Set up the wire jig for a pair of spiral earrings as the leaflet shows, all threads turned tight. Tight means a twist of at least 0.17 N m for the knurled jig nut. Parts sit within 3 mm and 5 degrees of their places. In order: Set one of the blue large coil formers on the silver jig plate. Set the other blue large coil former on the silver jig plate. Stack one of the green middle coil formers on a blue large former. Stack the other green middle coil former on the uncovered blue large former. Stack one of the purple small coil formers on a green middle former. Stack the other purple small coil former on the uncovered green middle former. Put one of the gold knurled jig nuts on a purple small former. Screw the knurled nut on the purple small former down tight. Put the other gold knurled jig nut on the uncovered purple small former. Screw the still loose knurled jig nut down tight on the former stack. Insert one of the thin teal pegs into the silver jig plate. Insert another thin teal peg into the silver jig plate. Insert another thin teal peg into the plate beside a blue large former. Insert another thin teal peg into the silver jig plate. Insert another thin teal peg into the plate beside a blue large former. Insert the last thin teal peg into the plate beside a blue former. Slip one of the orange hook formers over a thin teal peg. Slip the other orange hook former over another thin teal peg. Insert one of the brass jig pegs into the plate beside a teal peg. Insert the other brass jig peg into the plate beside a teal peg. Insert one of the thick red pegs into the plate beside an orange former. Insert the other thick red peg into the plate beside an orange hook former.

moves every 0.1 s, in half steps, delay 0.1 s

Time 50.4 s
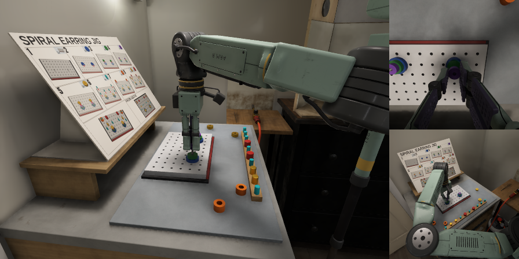C523 R499567383500600500486500401019e558518315

R500526500
R500518500
R500510500
R500506500500500500512
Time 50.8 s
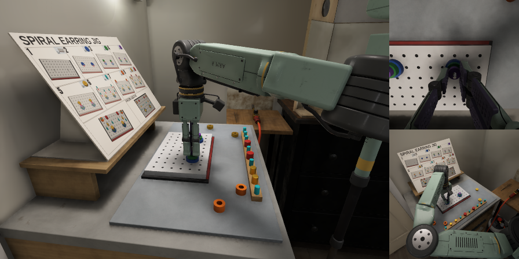C523 R499572383500600500486500401019e557520315

hold
hold
hold
R500494500
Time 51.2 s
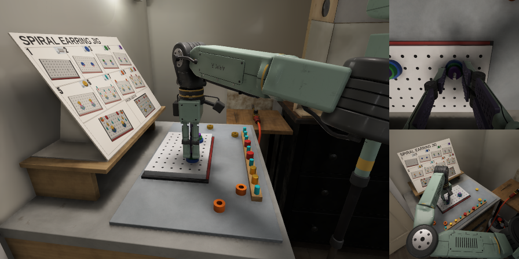C523 R499572383500600500486500401031e557520315

R500476500
R503454503500500500508
R515440521500504500500
R535440544500506500500e497458521
